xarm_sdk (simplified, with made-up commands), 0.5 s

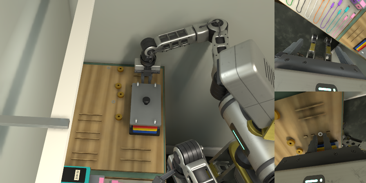R 222 -539 870, 0 0 -100, -94 33 0, 20. L 347 75 1076, 0 0 -100, 0 -100 0, 110. Base. Camera 655 486 2103, -23 -60 -76, -95 31 4
right.set_servo_cartesian([221.9, -538.7, 870.4, 179.9, -0.1, -109.2])
right.set_gripper_position(153)
left.set_servo_cartesian([346.6, 74.5, 1075.8, 180.0, 0.0, 0.0])
left.set_gripper_position(850)
base.move(0.0, 0.0, 0.0)

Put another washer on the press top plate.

right.set_servo_cartesian([220.7, -540.9, 857.1, 179.9, -0.1, -115.0])
left.set_servo_cartesian([346.6, 74.6, 1075.8, 180.0, 0.0, 0.0])
